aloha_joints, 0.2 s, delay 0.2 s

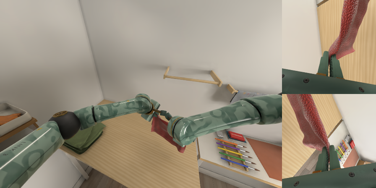R joints 103 35 -118 127 97 -121 92, 430 -229 1070, 47 -45 -76, 53 -54 65, 5. L joints 78 9 -84 80 72 -65 -41, 565 -95 1070, 46 -45 -77, -54 54 -64, 5. Torso joints 431. Base. Head 0 32. Camera 129 0 1490, 85 0 -52, 0 -100 0
[1.366, 0.149, -1.464, 1.392, 1.260, -1.141, -0.712, 0.05, 1.796, 0.612, -2.061, 2.219, 1.686, -2.120, 1.609, 0.05, 0.431, 0.000, 0.000, 0.000, 0.002, 0.551]

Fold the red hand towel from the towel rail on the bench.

[1.366, 0.143, -1.464, 1.388, 1.259, -1.143, -0.709, 0.04, 1.795, 0.619, -2.060, 2.222, 1.680, -2.118, 1.603, 0.04, 0.431, -0.006, 0.032, 0.145, 0.003, 0.552]
